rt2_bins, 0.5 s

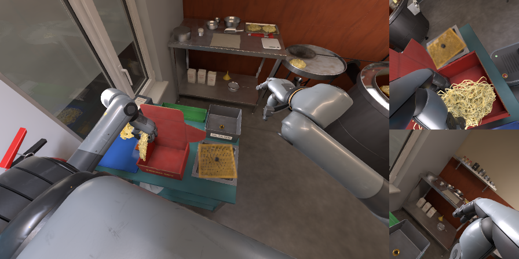R 559 -63 433, 31 12 -94, 88 34 33, 96, tips 17 -13 122, 29 106 123, 6 107 125, -18 107 121. L 349 369 241, -12 32 -94, -38 86 35, 29, tips 18 -26 123, 26 -71 125, 6 -71 125, -15 -71 121. Base. Head 22 55. Camera 118 27 797, 53 21 -82, 37 -93 0

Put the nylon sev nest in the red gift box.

0 128 128 128 128 128 128 0 128 128 128 128 128 128 128 128 128 128 128 128 136 110 127 132 132 83 216 128 128 128 128 128 128 128 128 128 128 128 128 128 128 128 128 128
